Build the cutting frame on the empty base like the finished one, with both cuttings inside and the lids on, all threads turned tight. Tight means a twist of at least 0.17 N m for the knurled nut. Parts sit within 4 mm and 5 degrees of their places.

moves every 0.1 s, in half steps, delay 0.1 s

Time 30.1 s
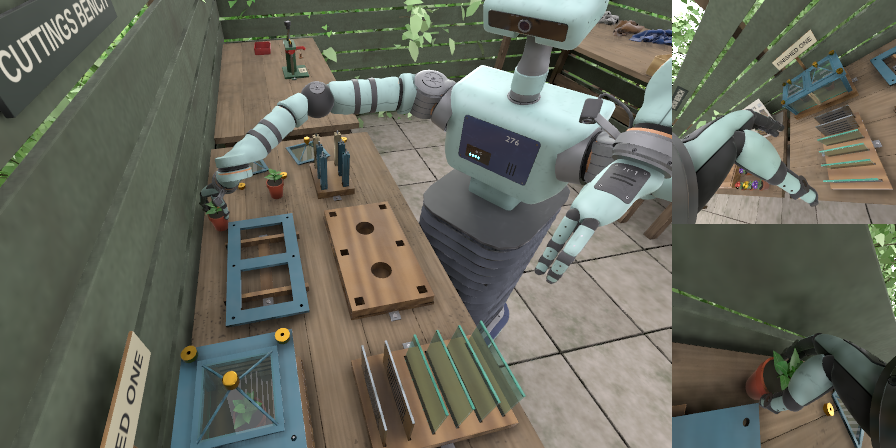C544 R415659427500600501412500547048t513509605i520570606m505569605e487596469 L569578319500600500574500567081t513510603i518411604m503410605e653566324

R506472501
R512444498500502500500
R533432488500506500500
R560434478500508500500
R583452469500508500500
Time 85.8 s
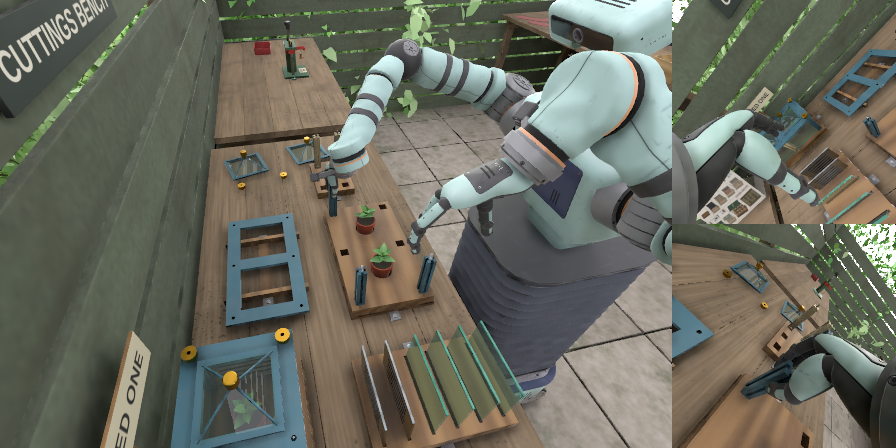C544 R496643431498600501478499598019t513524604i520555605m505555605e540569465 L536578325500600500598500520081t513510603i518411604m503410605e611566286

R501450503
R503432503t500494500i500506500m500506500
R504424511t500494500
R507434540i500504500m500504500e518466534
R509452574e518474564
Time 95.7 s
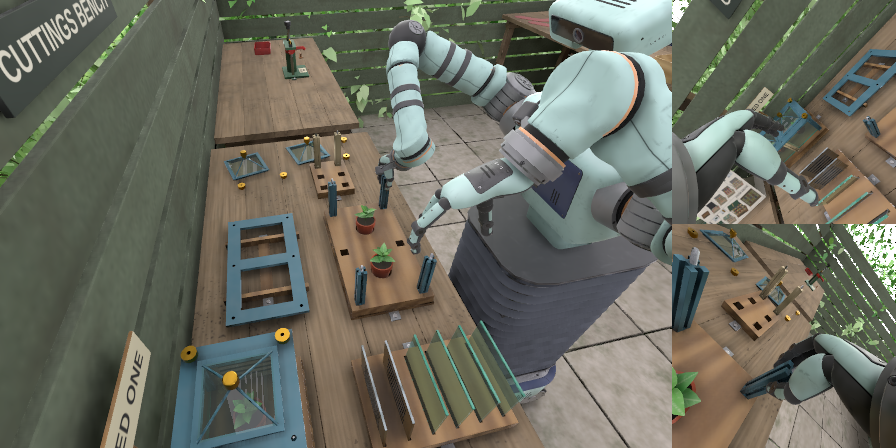C544 R533642439499600502476498597018t513524604i520555605m506555605e544563478 L536578325500600500598500520081t513510603i518411604m503410605e611566286

R501468503t500498500i500502500m500503500
R501446503m500502500
R499424506t500494500i500507500m500507500
R490416518i500506500
R466436542t500495500
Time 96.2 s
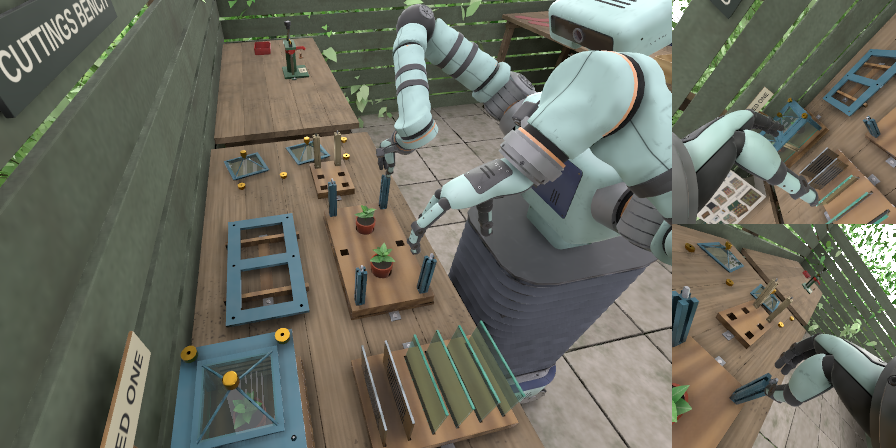C544 R532627440499600502476498597029t513519604i520561605m506561605e550553482 L536578325500600500598500520081t513510603i518411604m503410605e611566286

R443464567e523492553
R431482579500502500500
R427492584
R427494584
R429494583499502502500
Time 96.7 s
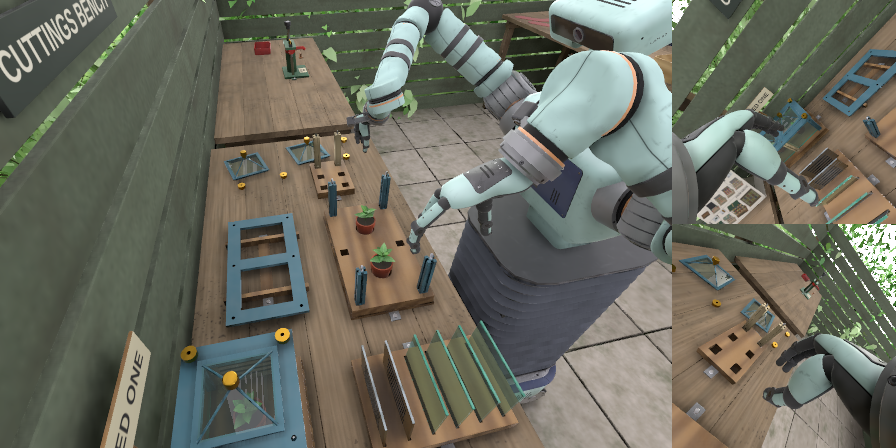C544 R513622461500600501477499597033t513517604i520562605m506563605e556553496 L536578325500600500598500520081t513510603i518411604m503410605e611566286

R429494583
R429494583
R429494583
R429496583
R434498576499502502500
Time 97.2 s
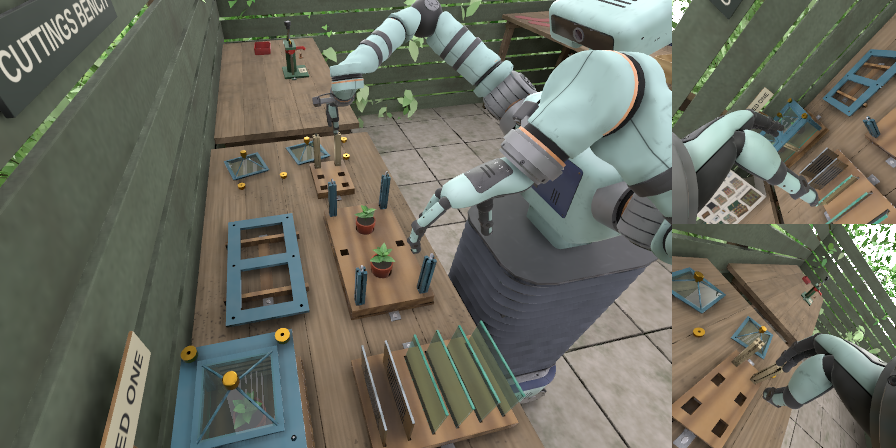C544 R493621483500600500478500598033t513517604i520562605m506563605e557557503 L536578325500600500598500520081t513510603i518411604m503410605e611566286

R443504567
R457518549
R473528532
R487528516
R498522506
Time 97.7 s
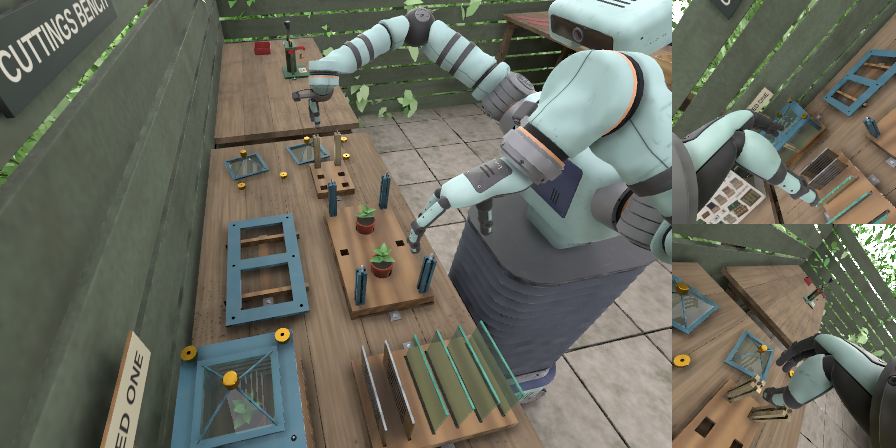C544 R482626495500600499479501598033t513517604i520562605m506563605e554563503 L536578325500600500598500520081t513510603i518411604m503410605e611566286

R502512501
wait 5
R503496499
hold
hold
hold
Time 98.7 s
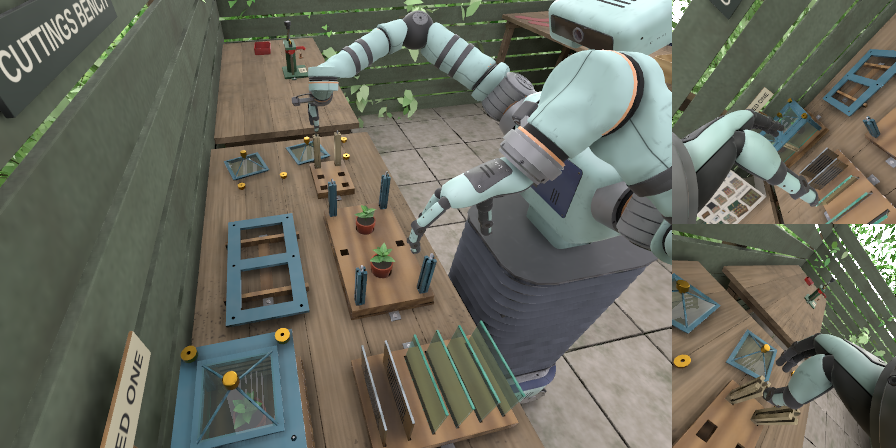C544 R482628495500600500479500598033t513517604i520562605m506563605e554564503 L536578325500600500598500520081t513510603i518411604m503410605e611566286

R504510500500502500500
R505526498
R504534500
R503538499t500503500i500497500m500497500
R502540501i500499500m500499500
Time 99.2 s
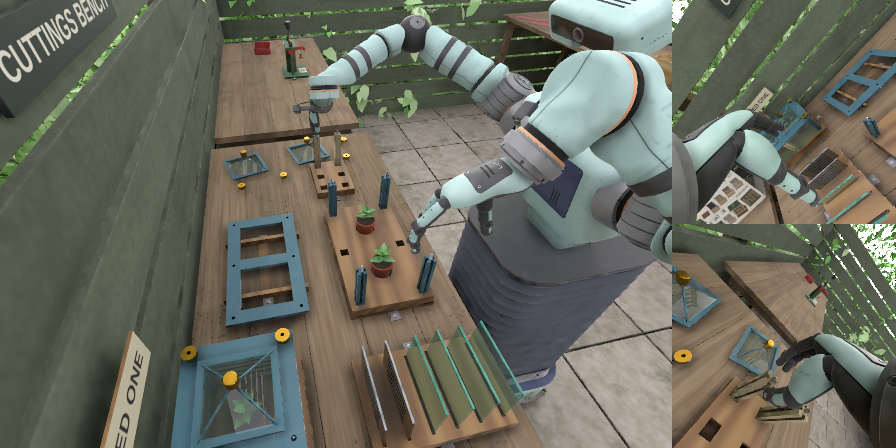C544 R483636494500600500479500598032t513517604i520562605m506562605e552567503 L536578325500600500598500520081t513510603i518411604m503410605e611566286

R504538502t500508499i500497500m500497499
R504530502500500500500t499500500i500499500m500499500
R503522499t500504499i500497499m500497499
R503510499t500498500i500499500m500499500
Rt500502500i500499500
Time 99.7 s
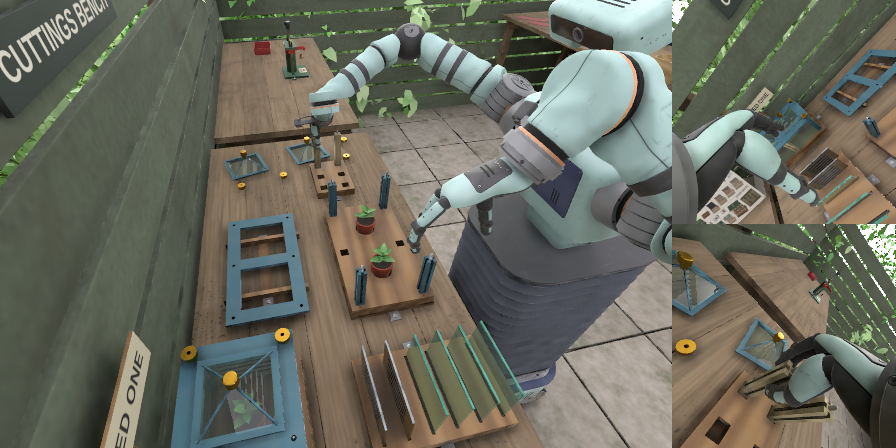C544 R483644495500600500480500598024t513522604i520558605m506559604e550571503 L536578325500600500598500520081t513510603i518411604m503410605e611566286

Rt500507499i500497500m500498500
Rt500500501i500499500m500499500
Rt500502501i500496501m500496501
Rt500502501m500496501
Rt500504500i500495500m500496500
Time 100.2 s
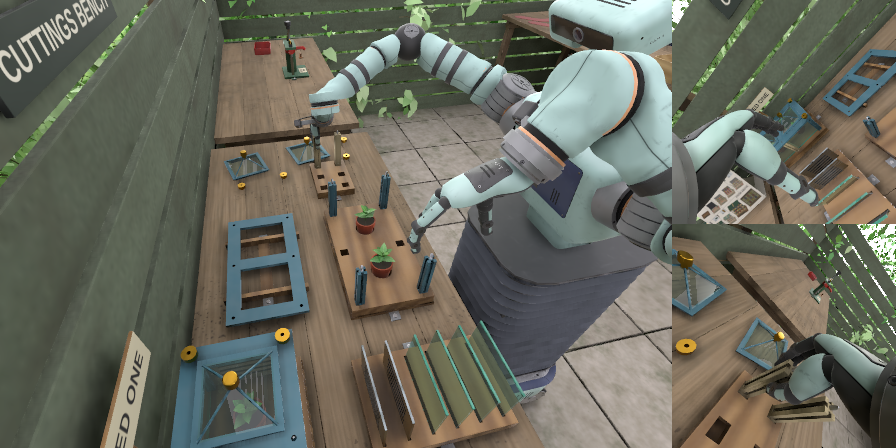C544 R483644495500600500480500598019t513524605i520555606m506556606e550571503 L536578325500600500598500520081t513510603i518411604m503410605e611566286

Rt500501499i500498499m500499499
Rt500506498i500496499m500497499
Rt501511496i499494498m499495498
Rt501514496i499493498m499494498
hold
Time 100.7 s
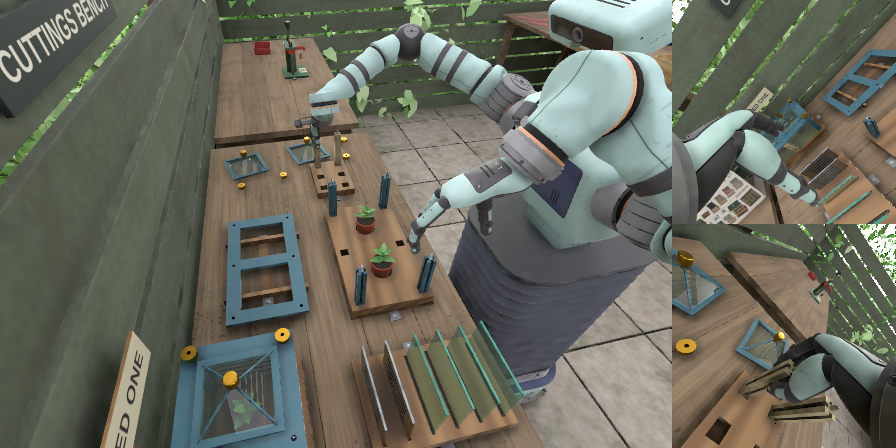C544 R483644495500600500480500598015t513526604i520553605m505554605e550571503 L536578325500600500598500520081t513510603i518411604m503410605e611566286

hold
R502474501i499493498
R502452501
R503438499
R503428499
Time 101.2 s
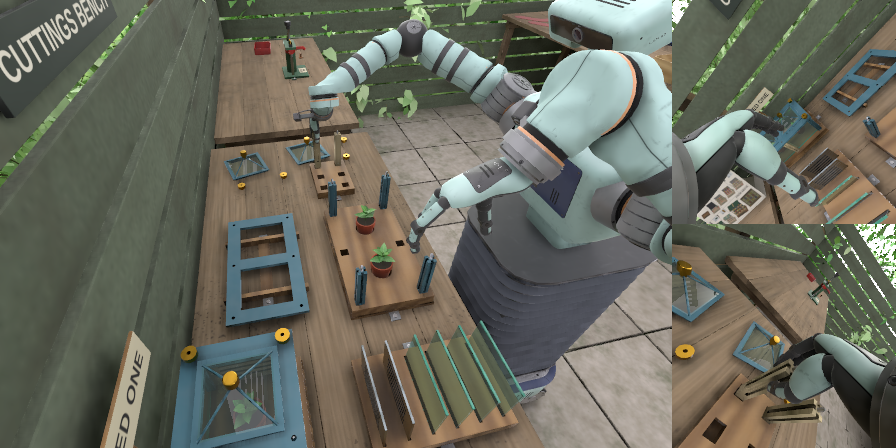C544 R483636495500600500479500598015t513526604i520553605m505554605e552567503 L536578325500600500598500520081t513510603i518411604m503410605e611566286

R504416495
R506404487
R509402474
R511406459
R515418441
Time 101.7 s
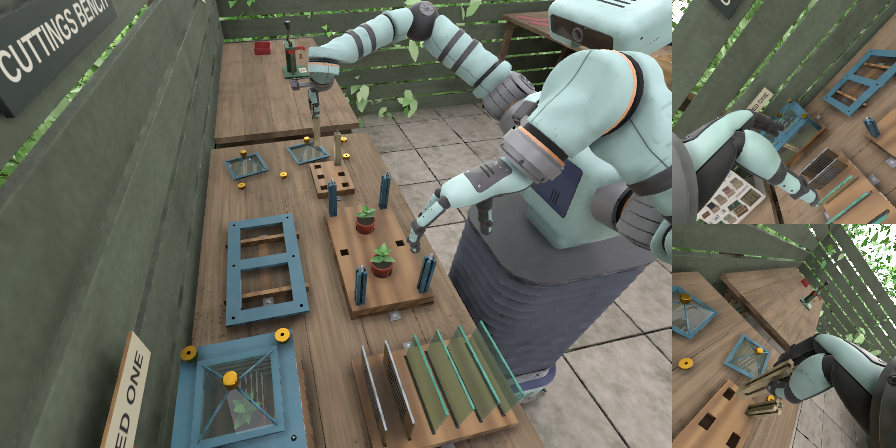C544 R484611489500600500480500598015t513526604i520553605m505554605e556556499 L536578325500600500598500520081t513510603i518411604m503410605e611566286

R517432425
R520448415
R523462407
R522476403
R523486401
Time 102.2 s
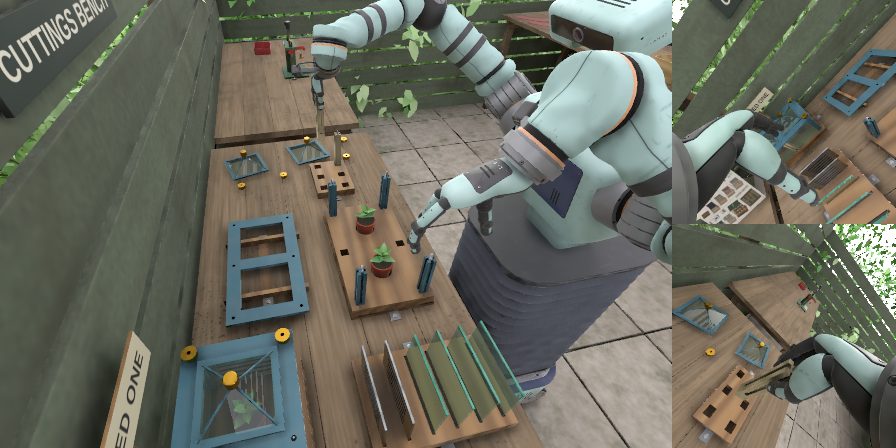C544 R489599465500600500480500598015t513526604i520553605m505554605e555547485 L536578325500600500598500520081t513510603i518411604m503410605e611566286

R523494401
R525496402
R525496402
R523498401
R523500401
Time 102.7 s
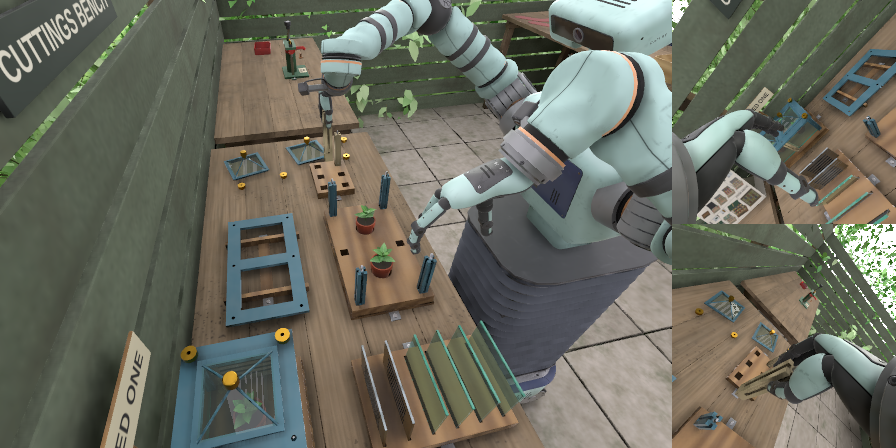C544 R495598437500600500480499598015t513526604i520553605m505554605e553546466 L536578325500600500598500520081t513510603i518411604m503410605e611566287

R523502401
R522508403e494526419
R524518406
R523532412
R521544417
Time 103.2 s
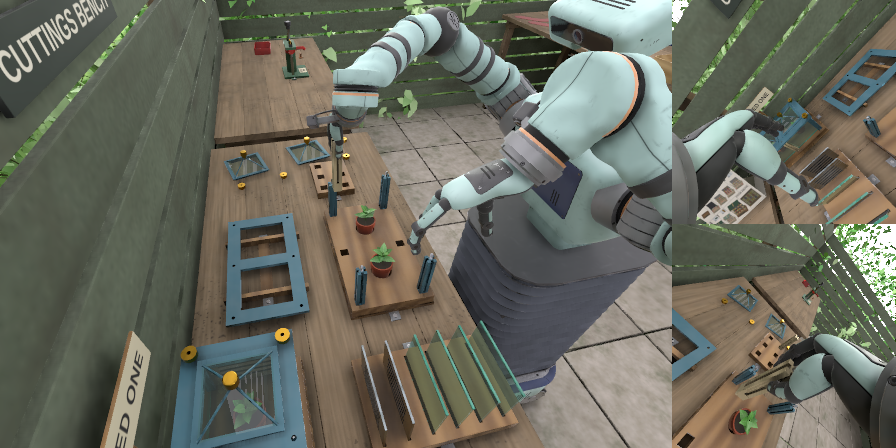C544 R501603409500600501480499598015t513526604i520553605m505554605e553552444 L536578325500600500598500520081t513510603i518411604m503410605e611566287

R517562431
R514574447
R511578465
R506574481
R506562492
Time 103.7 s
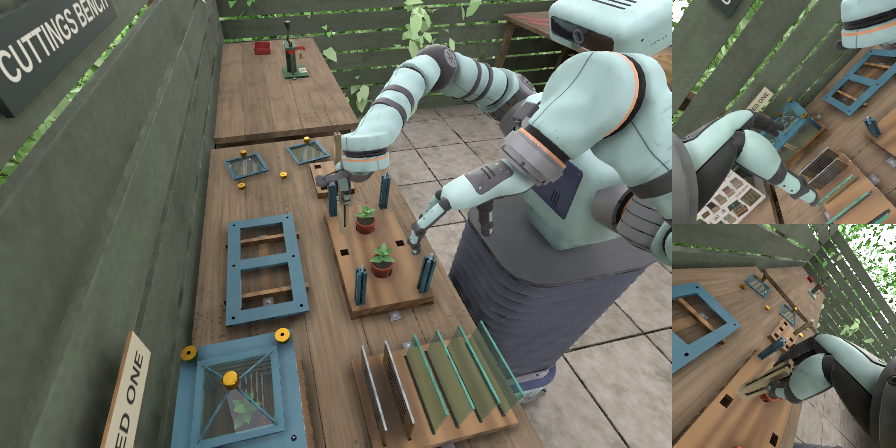C544 R504624395500600501480499598015t513526604i520553605m505554605e550566432 L536578325500600500598500520081t513510603i518411604m503410605e610566287

R505548498
R504532502
R504520502
R503508503
R503500503
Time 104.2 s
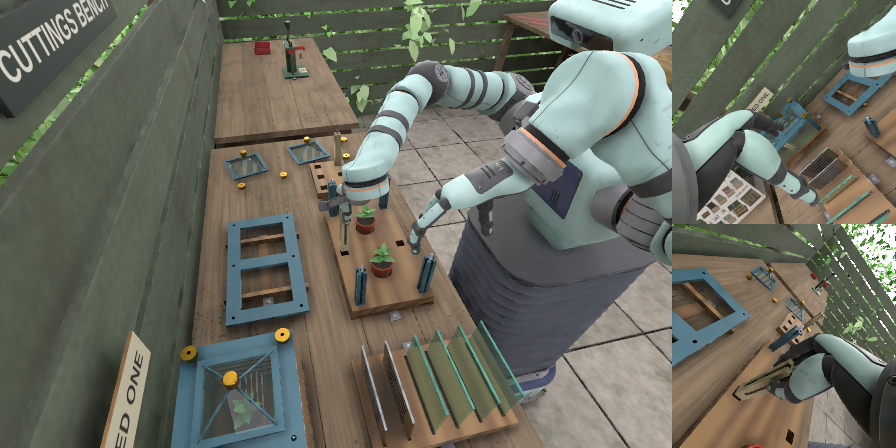C544 R504633394500600500480500598015t513526604i520553605m505554605e548571432 L536578325500600500598500520081t513510603i518411604m503410605e611566287

hold
hold
hold
hold
R502496505
R501496507
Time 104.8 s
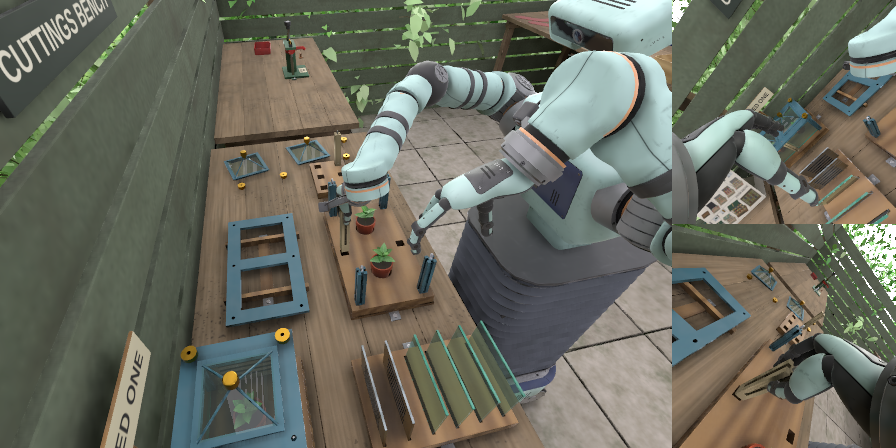C544 R504633394500600500480500598015t513526604i520553605m505554605e548571432 L536578325500600500598500520081t513510603i518411604m503410605e611566287

hold
hold
hold
R506502502
R506510501502502501500
R504516502
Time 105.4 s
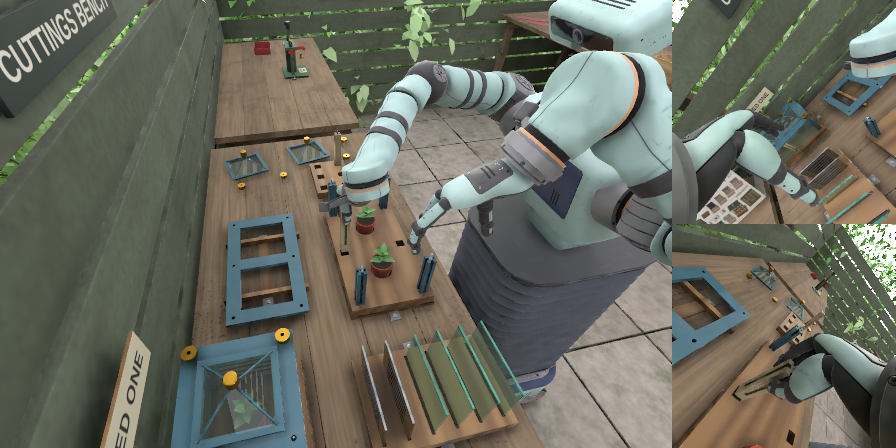C544 R504635394500600501480499598015t513526604i520553605m505554605e548572432 L536578325500600500598500520081t513510603i518411604m503410605e611566287

R503518503
R503518503
R503514503
R503506503
hold
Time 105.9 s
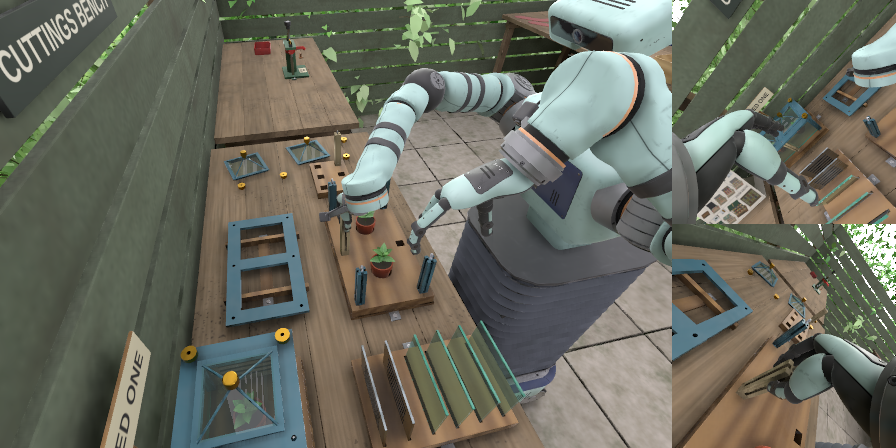C544 R504640394500600501480499598015t513526604i520553605m505554605e547575432 L536578325500600500598500520081t513510603i518411604m503410605e611566287

hold
hold
R503506503
R503516503
R501516503
R501510503t500509497i499494498m500496498
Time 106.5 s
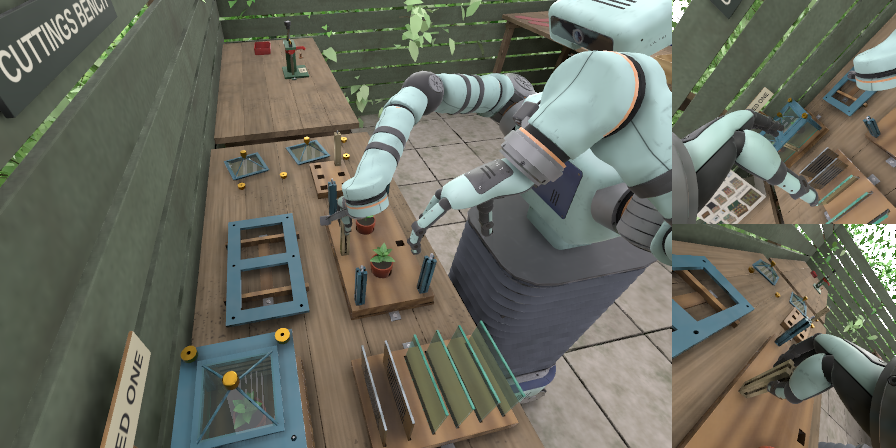C544 R504643394500600501481499598015t513526604i520553605m505554605e546577431 L536578325500600500598500520081t513510603i518411604m503410605e611566287

Rt500503499i500498499m500499499
Rt500499500i500501500m500501500
R503492503t500499500i500502500
R503486503t500498500i500502500m500502500
R503470503t500498500i500502500m500503500e501494503
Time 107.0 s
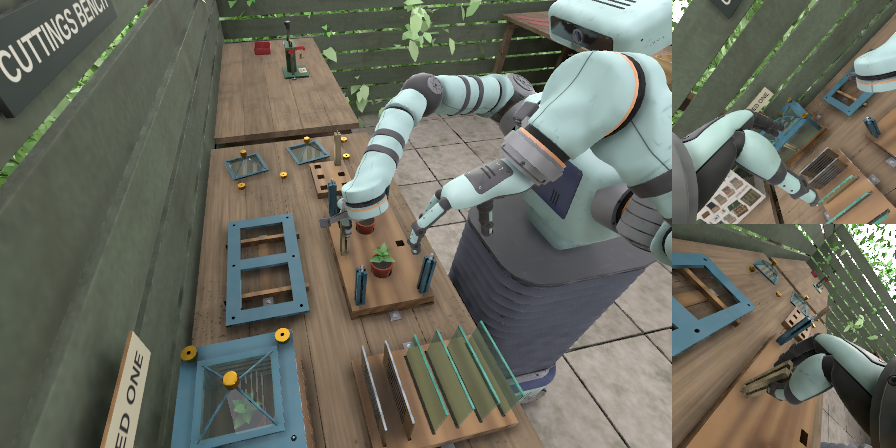C544 R504642394500600501480499598019t512524604i520555605m505556605e546577431 L536578325500600500598500520081t513510603i518411604m503410605e611566287

R503448503i500502500
R501428507t500493500i500507500m500506500
R501418518i500506500
R500436550
R498460584
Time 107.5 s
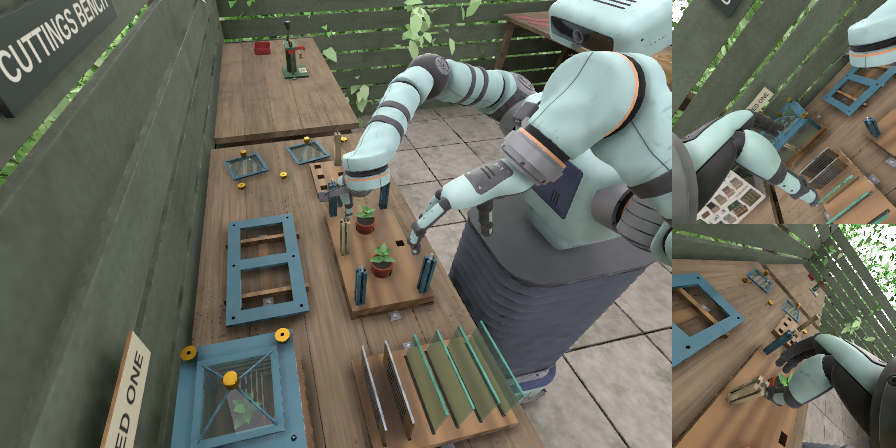C544 R504625399499600501480499598032t512517604i520562605m505562605e548565437 L536578324500600500598500520081t513510603i518411604m503410605e611566287

R497480601
R497490608
R495494607
R496496605
R499494604e502494590
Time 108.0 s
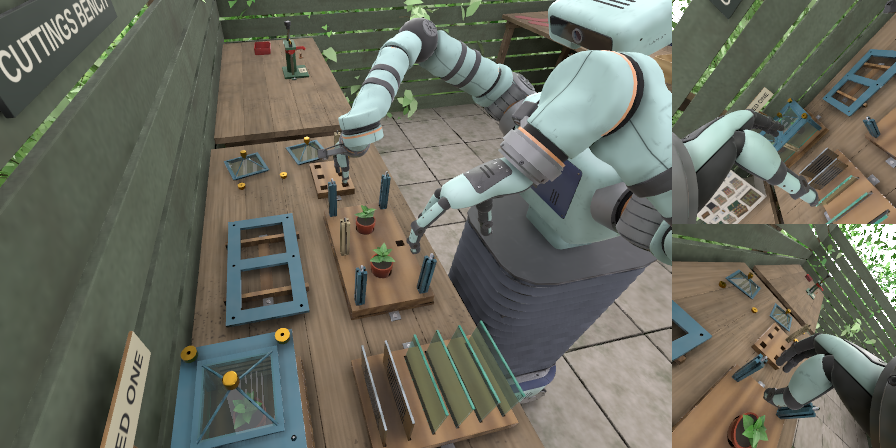C544 R503623427499600500480499598034t512517604i520563605m505563605e546557464 L536578325500600500598500520081t513510603i518411604m503410605e611566286

R498494606
R497496608501498498500
R498494606
R497494603500500500500
R497494603
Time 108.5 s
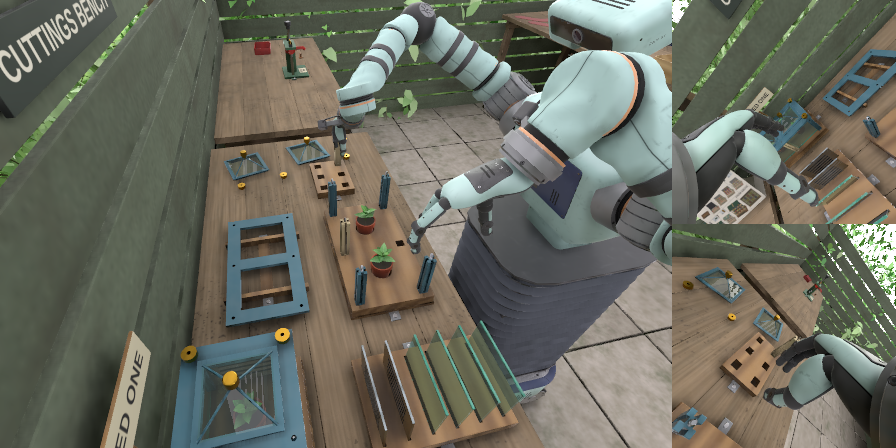C544 R501622456500600500479500598034t512517604i520563605m505563605e551555489 L536578325500600500598500520081t513510603i518411604m503410605e611566286

R497494603
R497496603
R497496603
R497494601
R499498593
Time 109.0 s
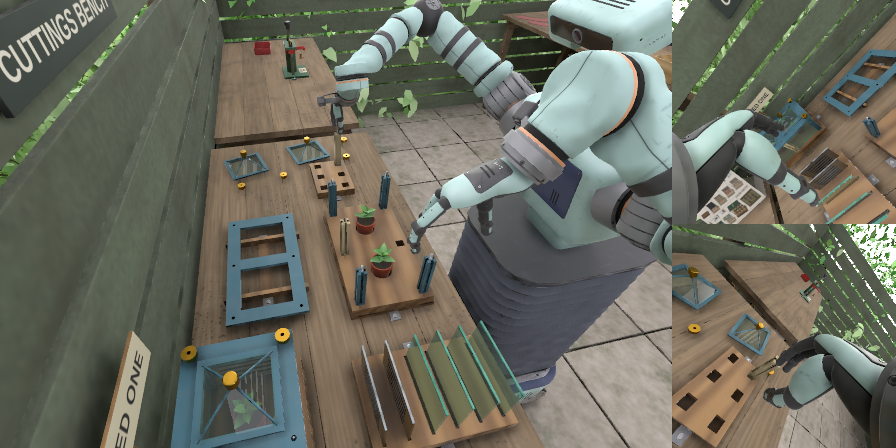C544 R500621485500600500479500598034t512517604i520563605m505563605e561557508 L536578325500600500598500520081t513510603i518411604m503410605e611566286

R500504581
R499516556500498500500
R500528535
R501528518
R502520505
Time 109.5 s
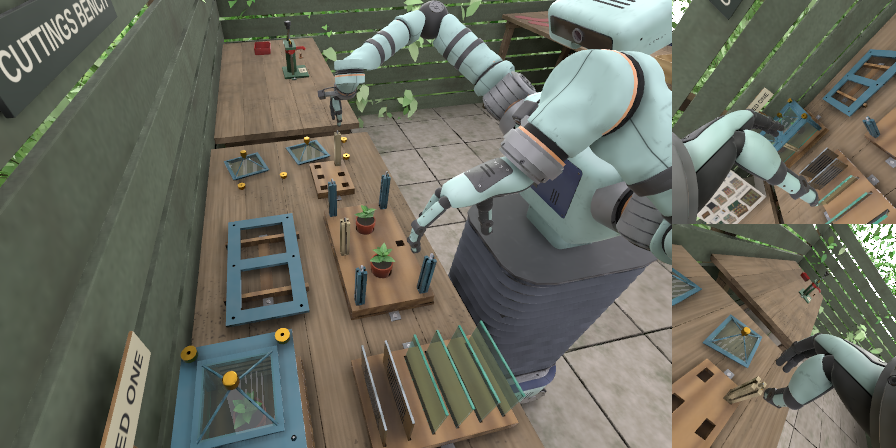C544 R499628499500600500479501598034t512517604i520563605m505563605e565561515 L536578325500600500598500520081t513510603i518411604m503410605e610566287

R503508499
hold
hold
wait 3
R501498498
hold
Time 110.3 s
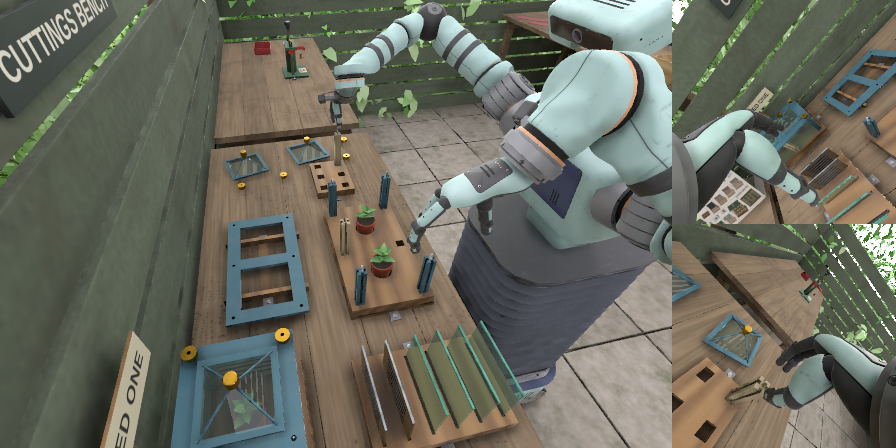C544 R499628499500600500479500598034t512517604i520563605m505563605e565562515 L536578325500600500598500520081t513510603i518411604m503410605e611566287

R503496499
hold
hold
R504510500
R505526498502502501500
R503534497
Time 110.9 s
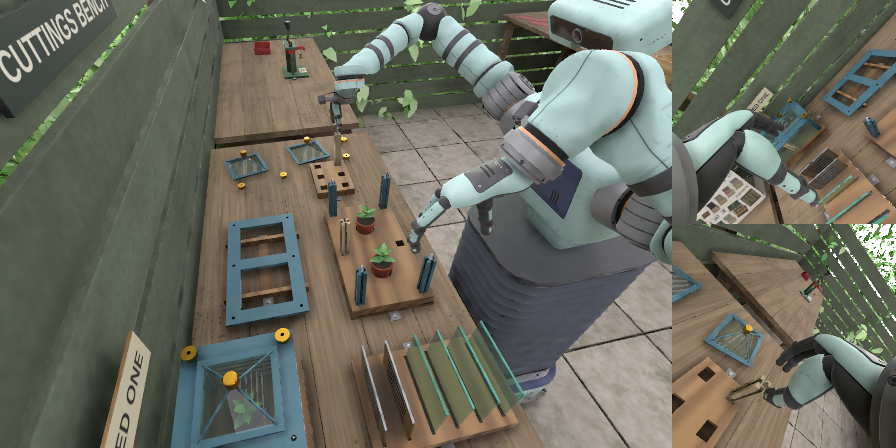C544 R500630499500600500479500598034t512517604i520563605m505563605e564563515 L536578325500600500598500520081t513510603i518411604m503410605e611566287

R503538499t500503500i500497500m500498500
R502538501i500499500m500499500
R502536501t501507499i500497499m500497499
R502530501t500499500i500499500m500499500
R503522499t500503500i500497500m500498500
